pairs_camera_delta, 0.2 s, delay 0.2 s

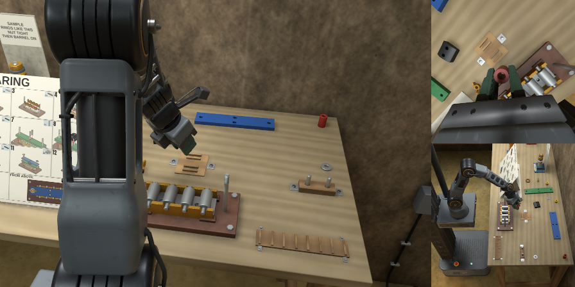R -75 0 900, 30 50 81, 73 43 -54, 23. Base. Camera 1522, 3 -80 -60

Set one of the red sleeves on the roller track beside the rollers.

position x=-75 y=+7 z=-60 rotation rx=+0.0 ry=-2.8 rz=-1.8 grip=-9 | base forward=+0 left=+0 turn_left=+0.0
